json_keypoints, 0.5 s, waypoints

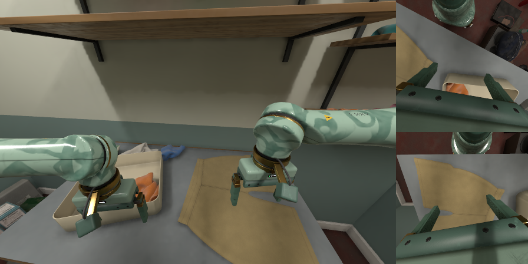R 367 -184 251, 0 0 -100, 0 100 0, 110. L 372 172 206, 0 -1 -100, 0 100 -1, 110. Base. Head -6 29. Camera 160 -9 570, 87 -9 -48, -10 -100 0
{"right": {"points": [366.7, -183.7, 370.5, 366.7, -248.8, 250.6, 366.7, -118.8, 250.5]}, "left": {"points": [372.3, 172.7, 326.3, 372.1, 236.7, 205.8, 372.4, 106.7, 206.8]}, "base": [0.0, 0.0, 0.000], "head": [-0.099, 0.501]}

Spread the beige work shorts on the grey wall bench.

{"right": {"points": [367.2, -183.8, 370.2, 367.2, -248.8, 250.2, 367.2, -118.8, 250.2]}, "left": {"points": [372.8, 172.6, 325.9, 372.6, 236.7, 205.5, 372.8, 106.7, 206.4]}, "base": [51.8, -73.3, -0.036]}
